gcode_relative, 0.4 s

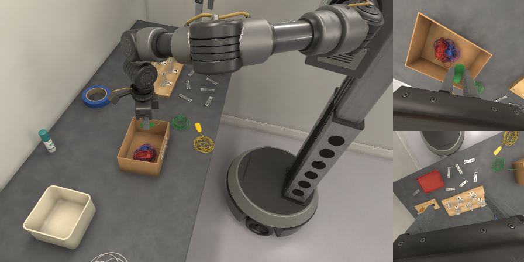R 510 89 332, 0 0 -100, 0 100 0, 110. L 548 483 122, 0 0 -100, 48 -88 0, 19. Camera 212 991 790, 20 -62 -76, -93 -37 6

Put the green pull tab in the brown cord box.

T2 G91 G1 X-0.8 Y0.8 Z-56.3 A0.0 B0.0 C0.0 S0.0
